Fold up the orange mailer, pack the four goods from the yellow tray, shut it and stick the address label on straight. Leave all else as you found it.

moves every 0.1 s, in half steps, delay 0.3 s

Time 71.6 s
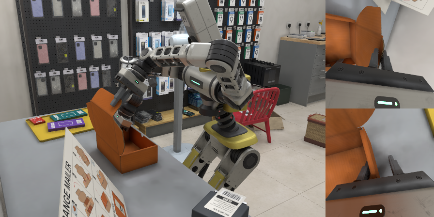C520 R441645546449584482452490587080e455578623 L458588496443573463439432460041e544538470

L497502499
R495520503501500502500 L500502496
R504480491506498486500 L515500474e527500483
R516430480510494468500 L535500447e553510467
R525384487510492456500 L550500437e566520458
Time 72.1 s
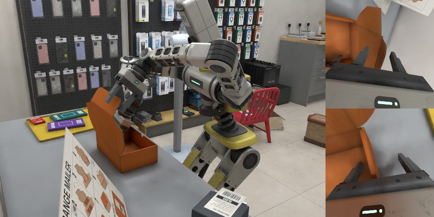C520 R442646546450585482452490587100e455577624 L458588495443573463439432459060e544538470

R529380512509496454500 L554502439e568526457
R533410532503522464500 L554504444e568530461
R540444545500550479500 L559508450499502498500e571536464
R545460551500562487500 L567510464504510491500
R545462551498566488500 L568512484509520484500
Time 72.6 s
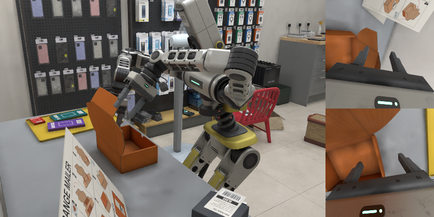C520 R448622547482598490452501588100e457566625 L470588480443573463439432460060e561543460

R544462552500566487500 L561510517515534474500
R544464552500566487500 L549506549521544466500
R543464550500566487500 L536502567521548464500
R539466547501566488500e514476535 L528500573523550463500
R536470542501566488500e516476534 L525500577523550463500
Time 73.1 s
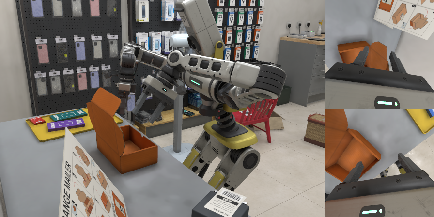C520 R460611561490599497511504599100e459560634 L486590480451586484420448470060e576553454

R532476535500562487500e514482531 L525498577523550463500
R519486522500540491500 L525498577523550463500
L524500575523550463500
L524502574521550464500e433486520
L522500570521550464500e429488524
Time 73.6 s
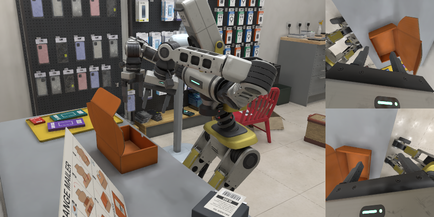C520 R468604571499600499561501580100e463555643 L494590500484597519402482506060e565549456

L521498564523548463500e425498524
L518500551522544465500e426506524
L512500530514528479500
L504500512505510493500
hold
